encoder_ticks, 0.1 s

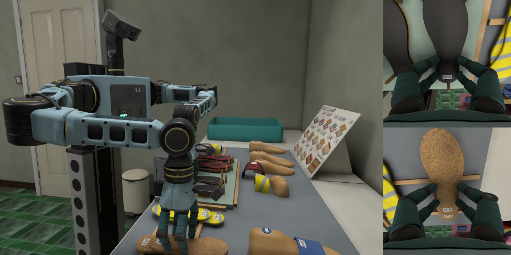R joints 79 53 -85 81 -96 85 -74, 536 -324 50, 0 0 -100, 21 -98 0, 33, tips 18 -25 130, 19 25 130, -19 25 130, -19 -23 130. L joints 89 2 -99 84 -90 81 6, 414 -79 57, 0 -1 -100, 23 -97 1, 30, tips 18 25 130, 19 -21 130, -19 -23 130, -19 24 130. Torso joints 645. Base. Camera 774 -708 366, -47 87 -17, 88 48 0
2943,2653,1085,2969,951,3016,1202,33,18,-25,130,19,25,130,-19,25,130,-19,-23,130,3060,2071,926,3008,1020,2964,2116,30,18,25,130,19,-21,130,-19,-23,130,-19,24,130,645,0,0,2048

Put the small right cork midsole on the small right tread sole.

2942,2649,1085,2960,952,3016,1198,18,18,-22,131,19,21,131,-19,21,131,-19,-21,130,3059,2063,925,2996,1025,2971,2112,15,19,26,130,19,-24,130,-19,-24,130,-19,24,130,644,0,0,2048
